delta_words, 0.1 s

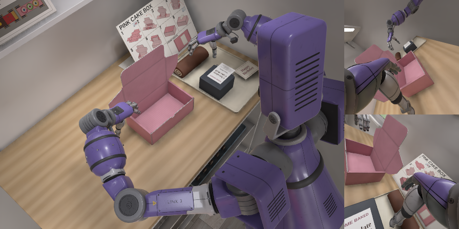R 114 1019 1093, -11 99 3, -99 -11 9, 90, tips 15 -6 125, 21 99 125, 4 100 125, -12 100 121. L -190 1011 717, 0 97 24, -60 19 -78, 96, tips 15 12 123, 21 -106 124, 4 -106 125, -12 -107 121. Base. Camera 1178, -2 80 60, 100 2 0

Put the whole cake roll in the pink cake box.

R left 18 down 5 away 29 tipnear 1 cw 14 tipright 2t500500499i500500499m500500500r500500500 L right 0 close 1t500500500i500500500m500499499r500500500
